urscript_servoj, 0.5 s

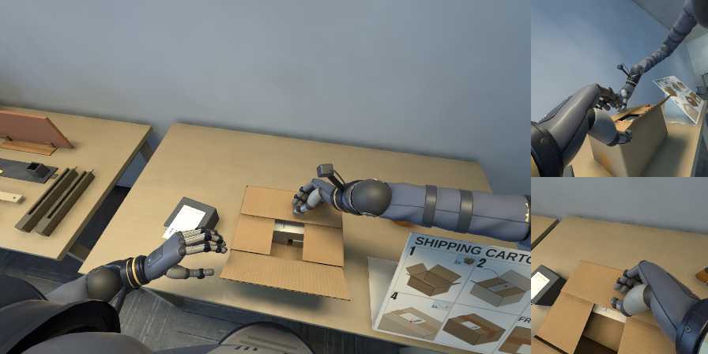R joints 73 38 -106 109 -138 36 -74, 467 -1 167, -25 59 -77, 96 7 -25, 14, tips 15 32 124, 21 61 125, 4 61 125, -12 61 121, -27 64 109. L joints -45 51 -5 119 -16 41 62, 273 162 198, 27 -81 -53, -53 33 -78, 58, tips 15 -12 125, 21 -84 125, 4 -86 125, -13 -86 122, -28 -87 109. Torso joints 789. Base. Head 12 53. Camera 123 15 733, 59 12 -80, 20 -98 0
servoj([1.2752, 0.6649, -1.8463, 1.9039, -2.4158, 0.6238, -1.2867]) # right
rq_move(218) # right
set_thumb([0.015, 0.032, 0.124]) # right
set_index([0.021, 0.061, 0.125]) # right
set_middle([0.004, 0.061, 0.125]) # right
set_ring([-0.012, 0.061, 0.121]) # right
set_little([-0.027, 0.064, 0.109]) # right
servoj([-0.7869, 0.8871, -0.0931, 2.0743, -0.2801, 0.7119, 1.0831]) # left
rq_move(100) # left
set_thumb([0.015, -0.012, 0.125]) # left
set_index([0.021, -0.084, 0.125]) # left
set_middle([0.004, -0.086, 0.125]) # left
set_ring([-0.013, -0.086, 0.122]) # left
set_little([-0.028, -0.087, 0.109]) # left
set_torso([0.789])
set_base([0.000, 0.000, 0.0000])
set_head([0.2032, 0.9192])

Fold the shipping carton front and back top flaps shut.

servoj([1.2734, 0.6598, -1.8485, 1.8936, -2.4113, 0.6179, -1.2901]) # right
rq_move(217) # right
set_thumb([0.015, 0.031, 0.125]) # right
set_ring([-0.013, 0.065, 0.123]) # right
servoj([-0.6422, 0.8674, -0.2567, 2.1564, -0.3144, 0.4718, 1.1573]) # left
rq_move(96) # left
set_thumb([0.015, -0.010, 0.125]) # left
set_middle([0.004, -0.085, 0.125]) # left
set_ring([-0.013, -0.085, 0.122]) # left
